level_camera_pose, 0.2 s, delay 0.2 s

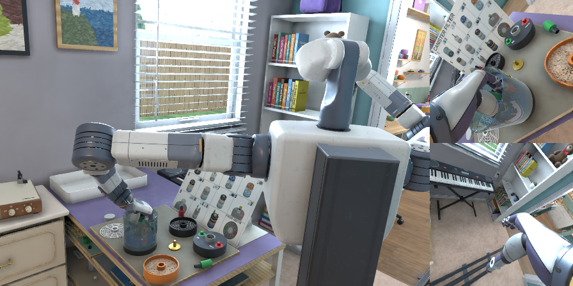R 495 220 1346, 0 100 0, 4 0 100, 96, tips 15 -12 123, 21 106 124, 4 106 125, -13 107 122, -28 104 102. L -224 632 1094, -9 99 11, -79 0 -61, 21, tips 15 -28 124, 24 -64 125, 6 -65 125, -10 -42 56, -22 -42 51. Camera 710, 2 26 97, 100 -7 0
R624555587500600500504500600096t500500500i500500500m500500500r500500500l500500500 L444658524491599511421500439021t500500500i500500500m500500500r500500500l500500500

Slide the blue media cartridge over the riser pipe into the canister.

L444661523491599512421500439007t500490497i499505499m500506498l501501500
